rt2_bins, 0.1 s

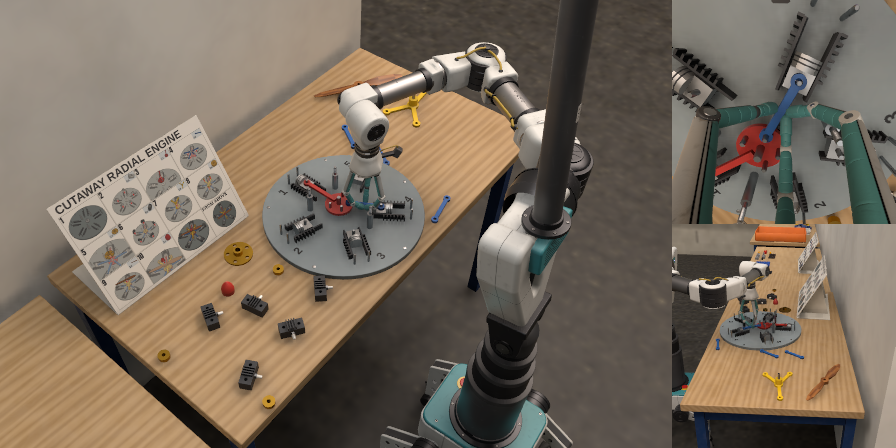R 494 -108 43, 3 -4 -100, -43 90 -5, 8, tips 0 -15 199, 6 6 198, -4 6 198. Base. Camera -163 893 1346, 39 -52 -76, -80 -59 -1

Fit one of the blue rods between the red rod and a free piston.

0 128 128 128 128 128 128 239 128 126 128 129 129 128 127 129 128 128 128 128
